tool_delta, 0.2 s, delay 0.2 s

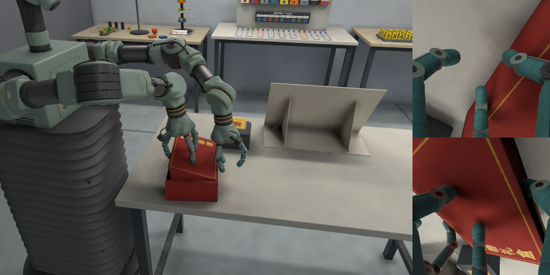R -58 577 880, 19 98 0, -46 9 88, 70, tips 0 -42 146, 47 27 147, -30 13 144. L 81 615 881, 13 98 -12, -57 -3 -82, 57, tips 0 36 147, 32 -18 147, -31 -18 147. Base. Camera 1469, 1 50 86, 100 -1 0

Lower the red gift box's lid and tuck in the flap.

R501500503500502500505t500495501i500500500m498505503 L500500501500500500501t500500500i500500500m500500500 B500500500
